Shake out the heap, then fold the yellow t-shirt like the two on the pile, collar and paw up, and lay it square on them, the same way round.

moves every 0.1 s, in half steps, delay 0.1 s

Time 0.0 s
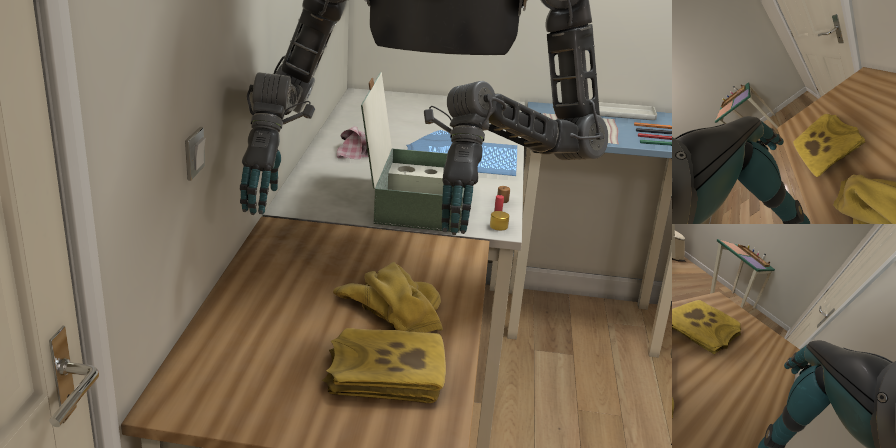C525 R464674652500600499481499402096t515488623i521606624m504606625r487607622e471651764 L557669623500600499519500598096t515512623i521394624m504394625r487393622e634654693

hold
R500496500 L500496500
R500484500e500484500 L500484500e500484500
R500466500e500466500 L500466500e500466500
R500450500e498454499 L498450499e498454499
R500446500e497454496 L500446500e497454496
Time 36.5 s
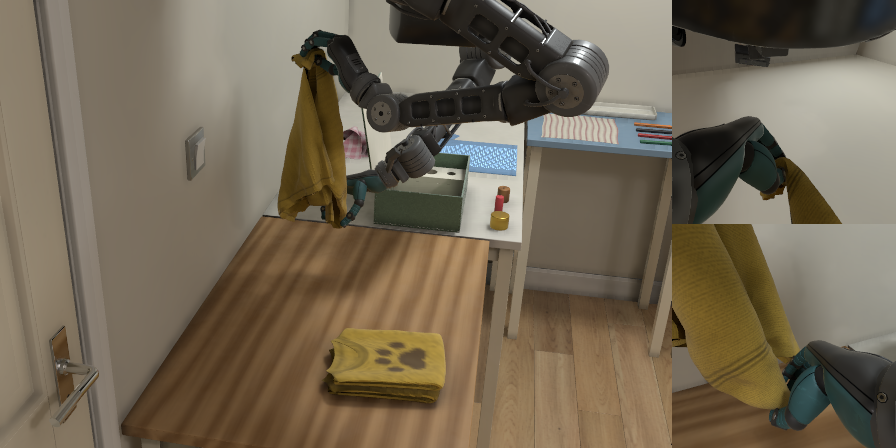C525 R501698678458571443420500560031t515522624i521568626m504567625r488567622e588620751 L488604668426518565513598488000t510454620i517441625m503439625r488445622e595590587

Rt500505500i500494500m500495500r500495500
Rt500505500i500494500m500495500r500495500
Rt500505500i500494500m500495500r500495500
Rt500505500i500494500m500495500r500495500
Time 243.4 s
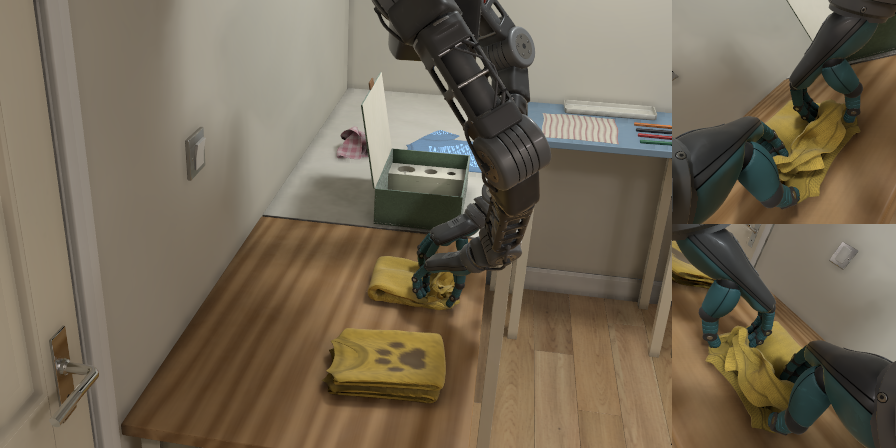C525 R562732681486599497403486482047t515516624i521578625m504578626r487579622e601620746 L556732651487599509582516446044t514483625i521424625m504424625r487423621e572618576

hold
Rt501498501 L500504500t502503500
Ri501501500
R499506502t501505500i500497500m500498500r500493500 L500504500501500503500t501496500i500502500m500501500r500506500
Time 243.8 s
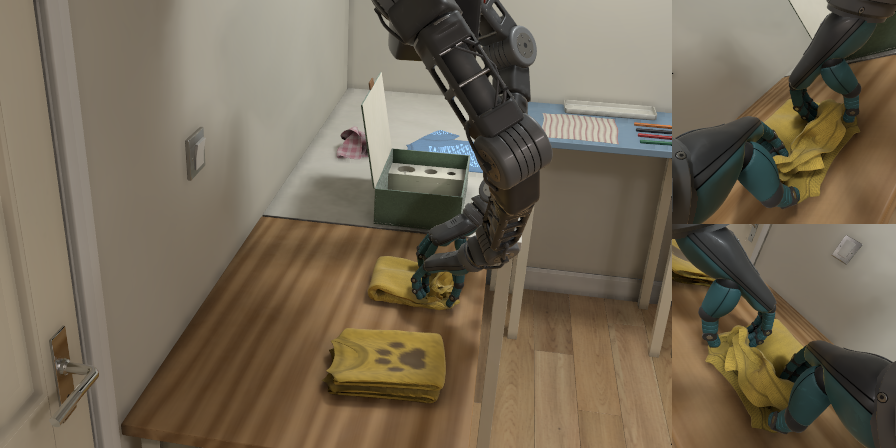C525 R562732681488599498402488482047t514516625i521578625m504578625r487579622e601620746 L556732651489599508583513445044t515483624i521424625m504424625r487423621e572618576

R497506501499500502500t501515498i500491499m500495499 L497506501t501487498i500507499m500504499
R495506502t503528493i499485497m500491498 L496506503503500504500t502475494i500513497m500507498
R493504501500500504500t504537487i499478495m500487497r500496500 L492504502t503464487i499520495m500511497r500503500
R495502502500500504500t503530487i499480494m500487497r500495500 L496502500504500505500t503469487i499519494m500512497r500504500
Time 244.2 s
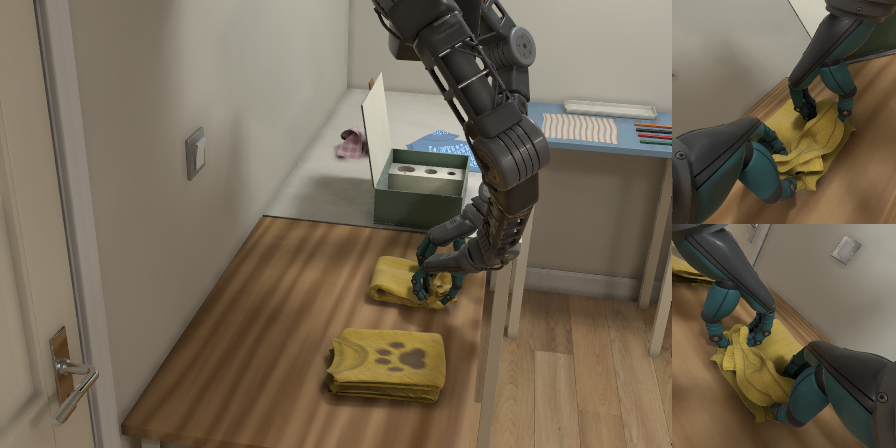C525 R561732681487599498402487482020t516535621i521568624m504572624r487572622e601620746 L555733651487599509582516445021t516467622i521432624m504428624r487429621e571619576

R497504501500500504500t501514495i500487497r500493500 L498504499t502481492i499514496r500505500
R496506500499500506500t500507498m501494499r500493500 L497506501504500505500t501487495i500514497m500508499r500505500
R496504500499500506500t500503500i500492499m501496500r500494500 L495504502504500505500t501489496i500513497r500505500
R496504500499500506500t500506499i500490498m500495500r500495500 L495504502503500506500t501486494i500515496m501507499r500505500
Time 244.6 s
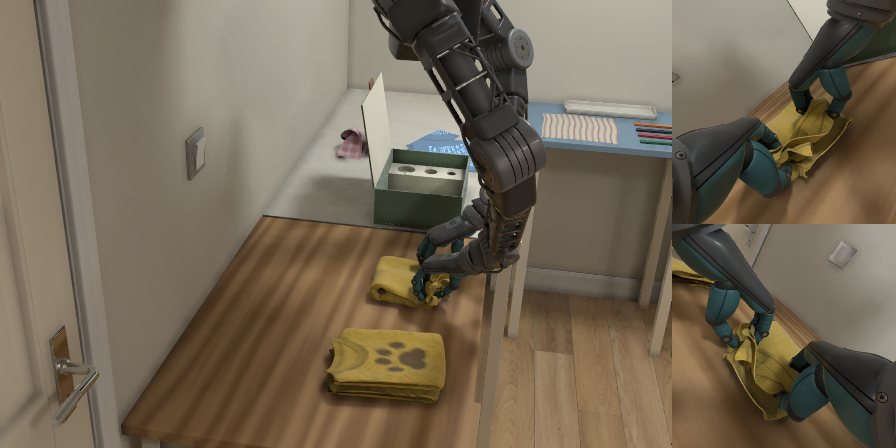C525 R560733681483599497403483482003t517545619i520562623m504564623r487565622e599621745 L555733652484598511582520446004t517456619i520437624m504437623r487434622e570620576

R494504499499500506500t500505499i500491498 L496506500503500506500t501487495i500513496m501506499r500505500
R493506501498500508500t501513495i500487496m500493499r500496500 L495506502505500507500t501484493i500515495m500506499r500505500
R493506501498500508500t500513495 L494504499506500510500t501485494m500506499r500505500
R493504501499500511500t502521490i499483494m501491497r500497500 L493506501506500510500t501479490i499519494m500508498
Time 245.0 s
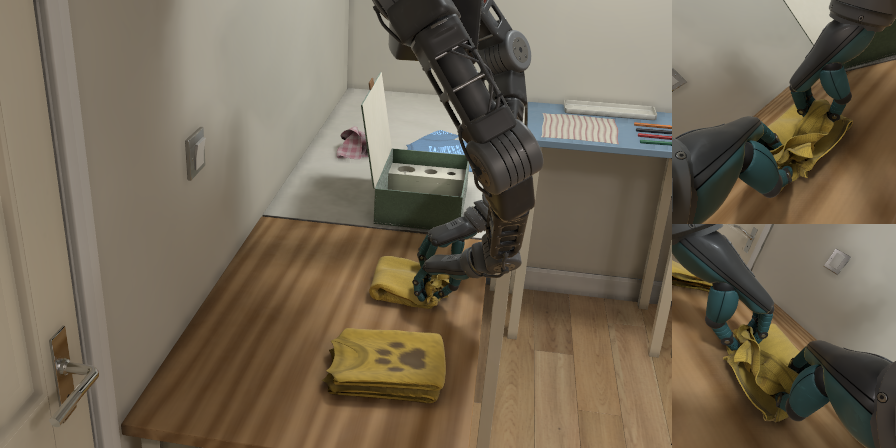C525 R559733681478597496404477482002t518544620i521561624m504561624r487560622e598623745 L554733652478596515580526447002t518456620i521438624m504439624r487438622e569622578

R493504501498500512500t502522489i499482493 L493506501506500510500t502478488i499520492m500508497
R493506501498500512500t502523488i499480492m500490496r500498499 L493506501505500507500t502476488i499521492m500509497r500504499
R495506502497500510500t502523487r500497499 Lt502476487i498521491
R497504501499500506500t502523487 L496504500502498501500r501504499
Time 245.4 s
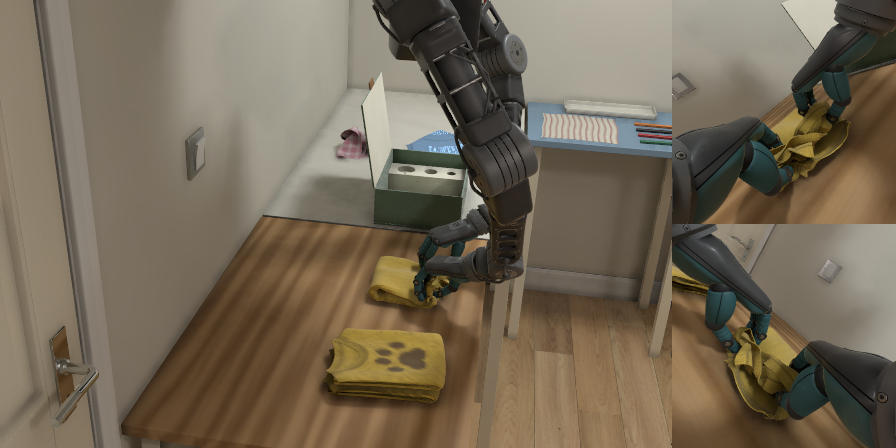C525 R559733681470595494406469483001t517545620i519561625m504561624r487558622e595625744 L554733652473595518579532447001t519456620i522438625m504441624r487440622e567623579

R496504503i501479491m501489496 Lt501475487i498522491m501509496
Rt503523487 L497506498
R496506503i502478491 Li501523491r500503500
Rt503524487 Lt500475486m500509496
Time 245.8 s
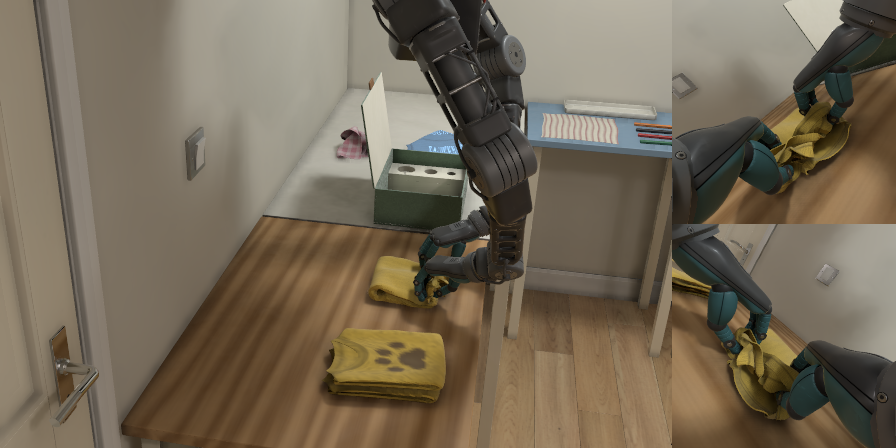C525 R558733681469595494407468483001t517545620i518561625m504560625r487557621e595625744 L553733652473595518579533448000t520455621i522438625m504441624r488442622e567623579

L497506501t500475486r500504499
Ri497478491r501498500 Li501524491
Rm500489495
Lm501509497
